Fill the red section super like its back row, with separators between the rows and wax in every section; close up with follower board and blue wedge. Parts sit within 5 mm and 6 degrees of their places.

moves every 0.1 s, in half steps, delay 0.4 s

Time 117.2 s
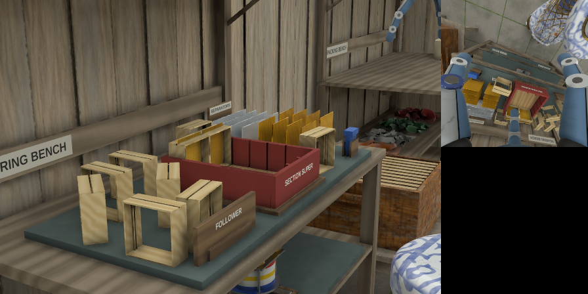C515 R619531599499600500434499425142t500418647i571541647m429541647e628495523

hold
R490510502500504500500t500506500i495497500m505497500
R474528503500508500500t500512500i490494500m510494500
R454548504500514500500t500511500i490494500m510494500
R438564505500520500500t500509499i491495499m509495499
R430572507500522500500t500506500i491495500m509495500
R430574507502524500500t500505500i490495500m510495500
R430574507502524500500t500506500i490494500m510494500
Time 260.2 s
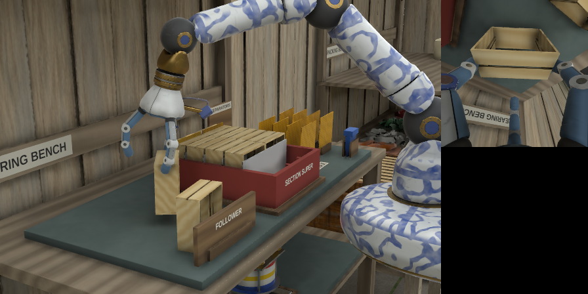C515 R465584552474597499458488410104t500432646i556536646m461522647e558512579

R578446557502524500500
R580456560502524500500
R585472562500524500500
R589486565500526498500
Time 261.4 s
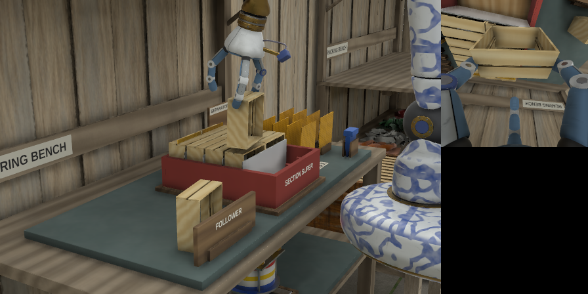C515 R510559585474596512423487438105t500431646i558535646m461522647e607490570

R550520538
R524534522
R506528509
hold
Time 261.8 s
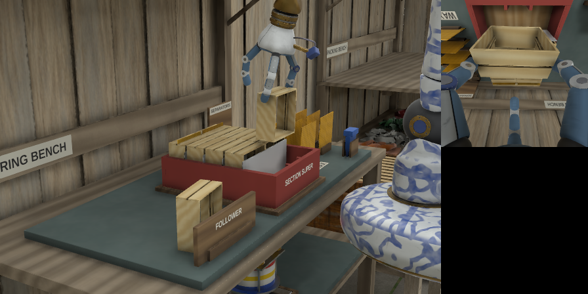C515 R526559597476596515414486450105t500431646i558535646m461522647e620490561

R500502500
R500500500
R500500500
R498502500500498498500
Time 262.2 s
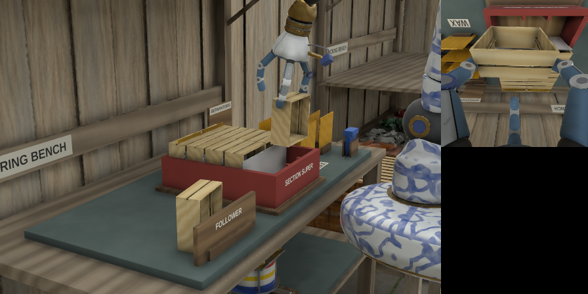C515 R535564604476596516414487451105t500431646i558535646m461522647e623491559

R494508501
R492510501502498498500
R492508501502498498500
R494508501500498498500
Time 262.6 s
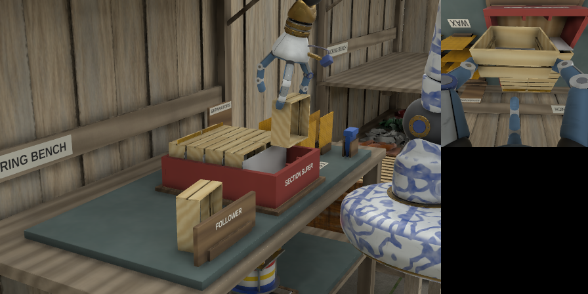C515 R535564604476596516414487451105t500431646i558535646m461522647e623490559

R494510501
R498512500t499512501i491485501
R500510500t499512501
R500510500t499512501
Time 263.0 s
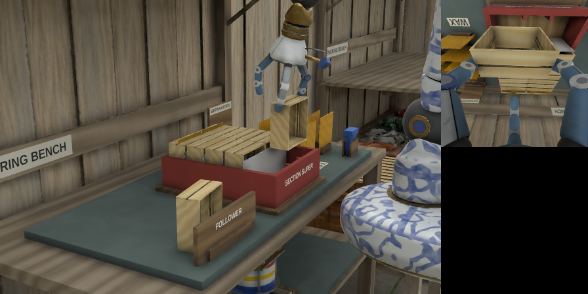C515 R534566604478596516415489449105t500431646i558535646m461522647e621490560

R502512500t499511502
R502512500t499511502
R500512500t499511502
R498510500t499512501
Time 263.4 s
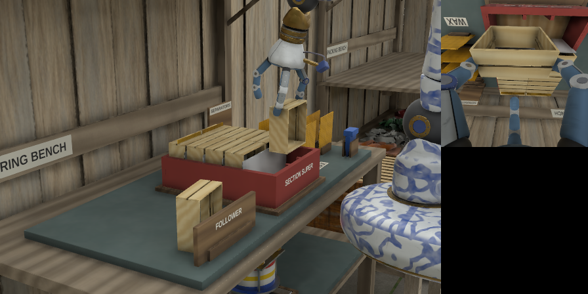C515 R533568604478596516415489449105t500431646i559535646m461522647e620490561

R500510500t499512501
R500512500t499512501
Rt499511501
Rt499511501
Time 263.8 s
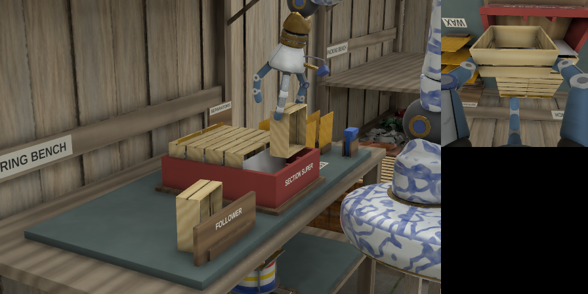C515 R534571604478596516415489449105t500431647i559534646m461522647e619490562

Rt499511501
Rt499512501
R500500502t499512502
R499512506t499511502
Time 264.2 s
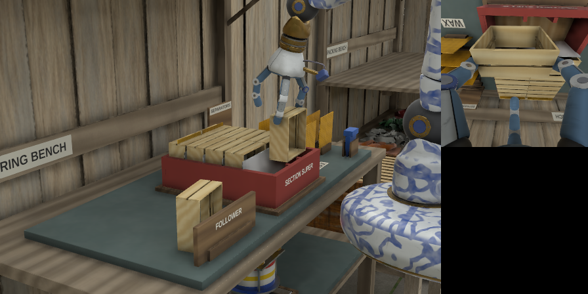C515 R533573604478596516415489449105t500431646i559534646m461522647e619490562

R498524513500502500500t499511502
R496538513t499512501
R498546509500502500500t499512501
R499552504t499512501
R500552500t499511501
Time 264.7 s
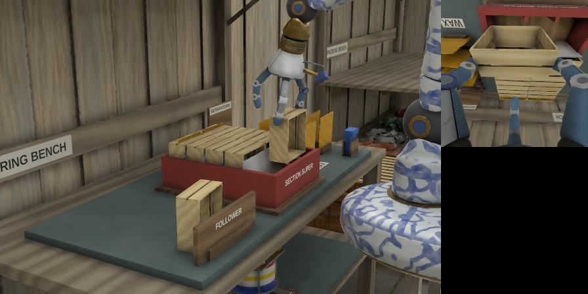C515 R533574605478596516415489449105t500431647i559534646m461522647e618490563

R500544498t499511501i489486502
R500528498t499509501i489490502
R500514500t500504501i496495501
Rt500499500i500499500
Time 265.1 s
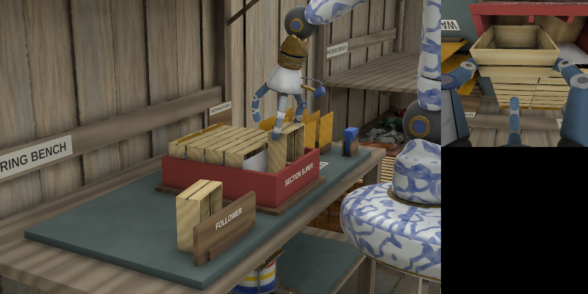C515 R533584607478596516414489450105t500432646i559534646m461522647e614489566

Rt500499500i501500500m499501500
Rt500499500i502500500m498501500
Rt500498500i502500500m497502500
Rt500496500i504501500m495503500
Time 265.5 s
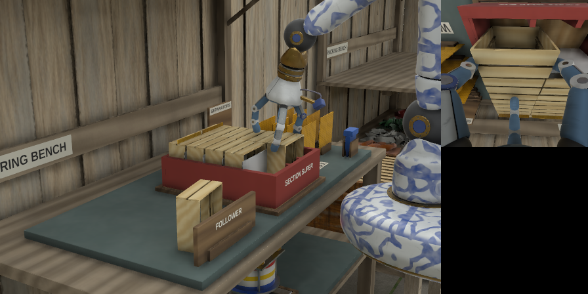C515 R533590607478596516414489450106t500431646i559535646m461522647e612489568

Rt500494500i508504500m486508500
Rt500494500i509505500m479512500
Rt500498500i505503500m480511499
Rt500501500i500500501m488507499
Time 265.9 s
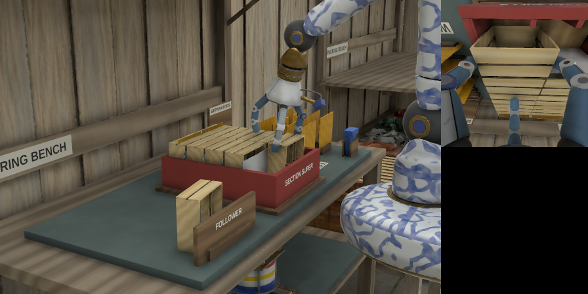C515 R533590607478596516414489450110t500429646i562536646m460523647e612489568

Rt500503500i497499501
Ri496498501
Ri496498500
Ri497498500
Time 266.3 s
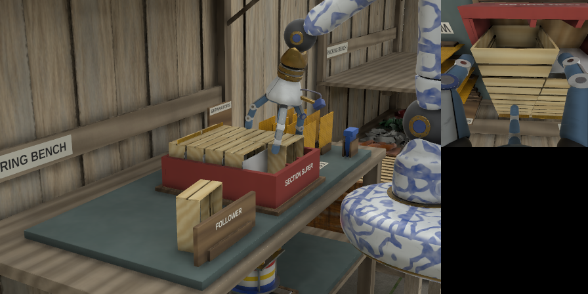C515 R533590607478596516414489450138t500423646i571541646m438536647e612489568

Ri498499500
hold
R500498500t500501500
R497480496t500503501i496498501m504498501
R494458489t500501500i499499500m501500500
R482452467500498500500
R463458442500496500500t500499500m498501500
R449474422500496500500m499500500
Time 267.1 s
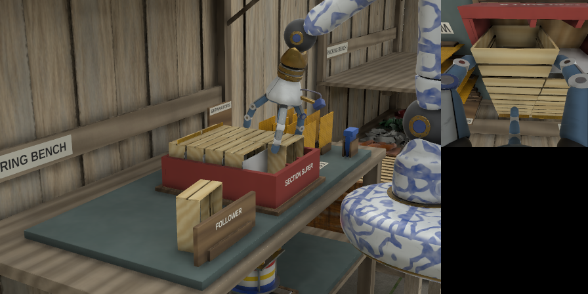C515 R533590607478596516414489450134t500425646i565538647m436537647e612489568

R445490413500496500500
R442500409498494500500
R442502405498494500500
R442502405498494500500
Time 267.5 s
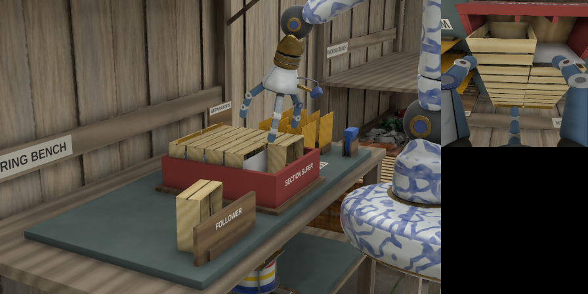C515 R529581600478596516415489449131t500426646i564537647m437537647e614489566

R442502405498494500500
R442502407
R442502407498496502500e429518521
R442502405498494502500
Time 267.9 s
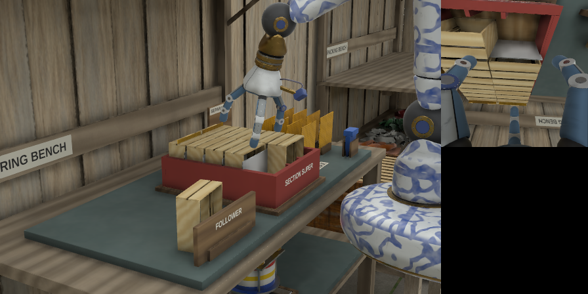C515 R517580581478596515416490446132t500426647i564537647m436537647e607490569

R440502407498494502500
R442502405498494500500
R442502405498494500500
R444506409498494502500
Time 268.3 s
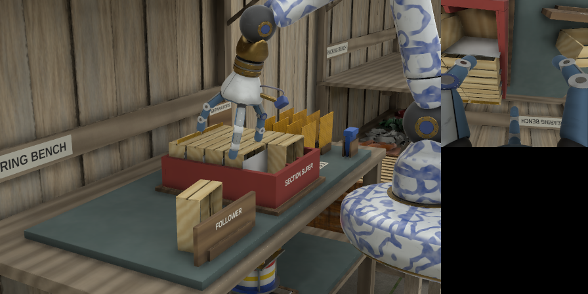C515 R507580564478597514418490444132t500426647i564537647m436537647e593492574

R447512414498496502500
R457524431
R468536451498498502500
R485528476498498502500
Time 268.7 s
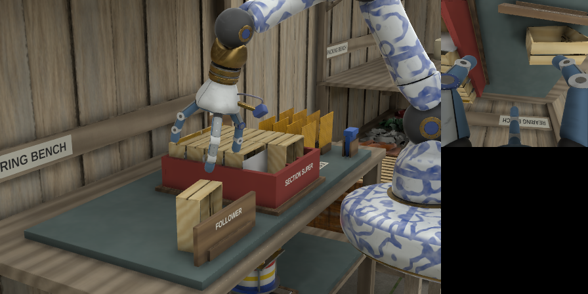C515 R493581541478597513420490441132t500426647i564537647m436537647e575499573

R495510493
hold
hold
R501504504498500500500
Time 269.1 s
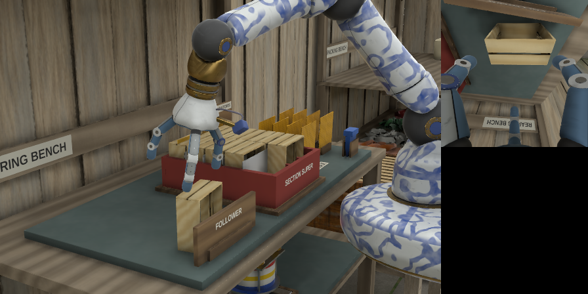C515 R484586526478597512421489439132t500426647i564537647m436537647e562508566

R501510506
R501518504
R500522502
R500520500
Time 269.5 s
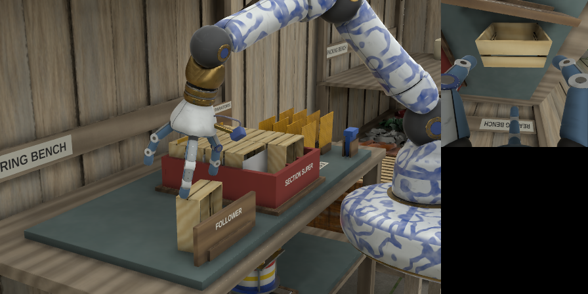C515 R483587525477597511422488439132t500426647i564537647m436537647e561508566

R500514500t500503500i498499500m502499500
R502510500t500509500i493496500m507496500
Rt500512500i490495500m510494500
Rt500506500i498499500m510494500
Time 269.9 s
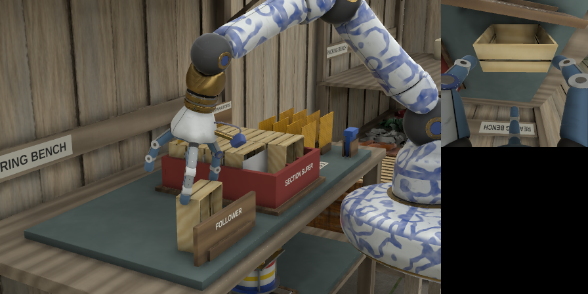C515 R483591526477597511422488439132t500426647i564537647m436537647e561509566

Rt500495500i502500500m510494500
Rm510494499
Rt500501500i495495501m501499500
Rt500510501i488492502m504498501
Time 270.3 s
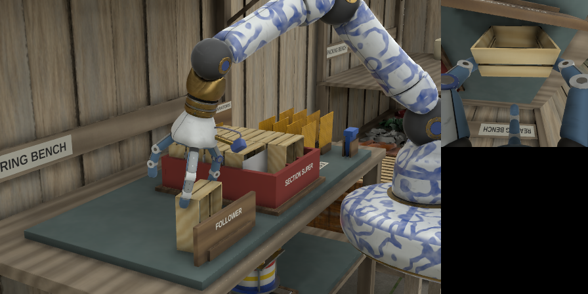C515 R483593526477597511422488439121t500432647i560536646m442533647e560509566

Rt500514501i483490501m509495500
Ri485489501
hold
Rt500511501i490486501
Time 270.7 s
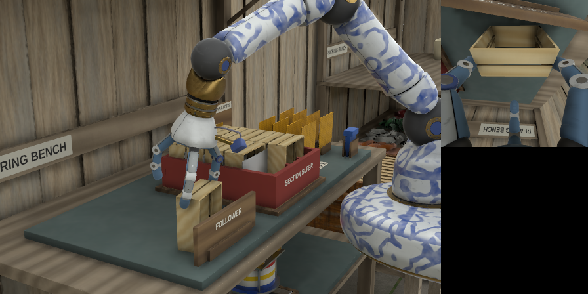C515 R483593526477597511422488439115t500429647i561536646m453527646e560509566

Ri491485501
hold
hold
R500474500
R502446500i491484501
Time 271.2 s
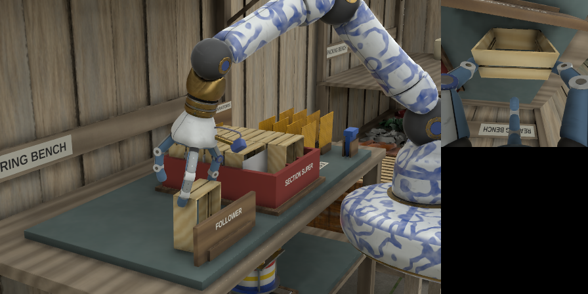C515 R483593526477597511422488439104t500432647i555537646m461522646e560509566

R504424499
R507422505502500500500
R519440523502502500500
R533464545502504500500
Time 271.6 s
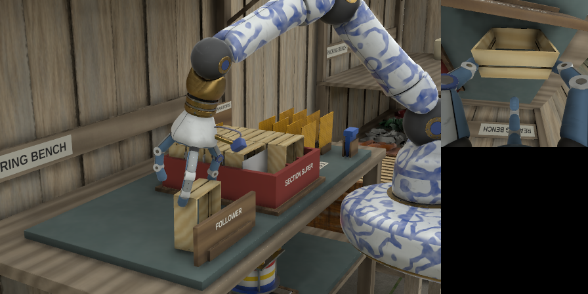C515 R483591526477597511422488439104t500432647i556537646m461522646e561509566

R550478570500508500500
R558480585500508502500
R561466588502508502500
R558450583502508500500
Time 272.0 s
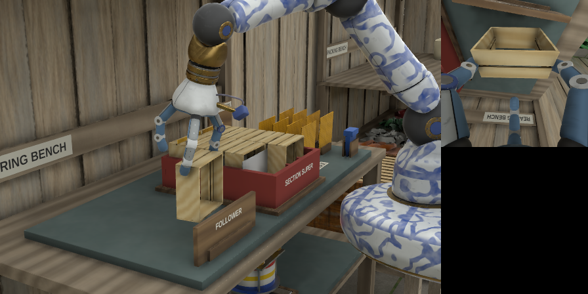C515 R485577527477597511422488439104t500432646i557536646m461522646e566505567

R558444581502508498500
R558446583502508500500
R561460586500508500500
R564476590500508500500
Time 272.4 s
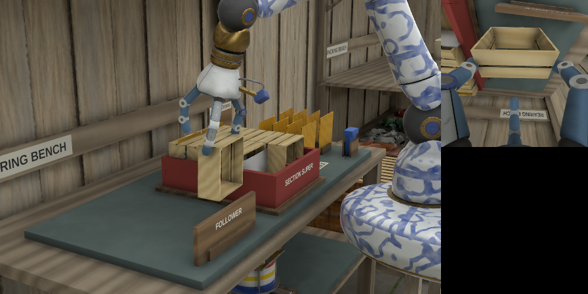C515 R496571543476596513419487443104t500432646i557536646m462522646e582496572

R564492592502506500500t499512501i491484501
R558504585502504500500
R542520561502502498500
R521530537504502497500
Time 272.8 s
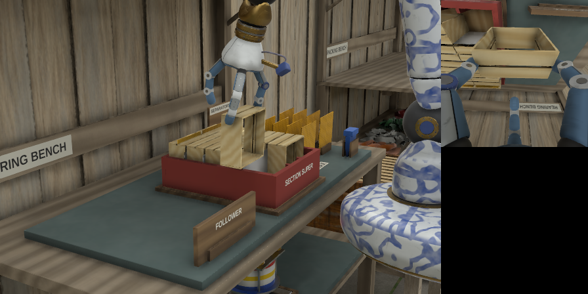C515 R508561561476596514416486448104t500432646i557536646m462522646e602490569

R507524517
hold
hold
hold
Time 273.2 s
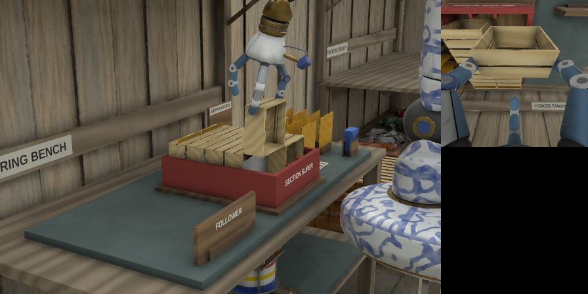C515 R520562578475596515415486450105t500432646i558535646m462522646e615490564

hold
R498502502500500498500
R497506507
R496508509498500498500
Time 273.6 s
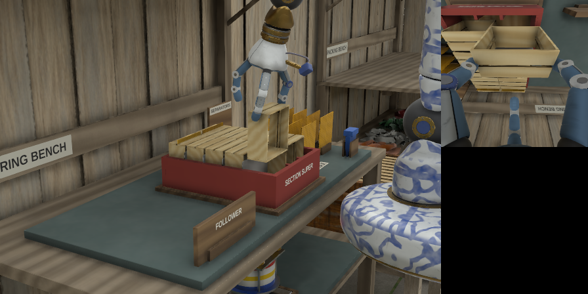C515 R521565580476596517414487451105t500432646i558535646m462522646e615490564

R496508509498500498500
R497508507498500498500
R499510504
R500510502
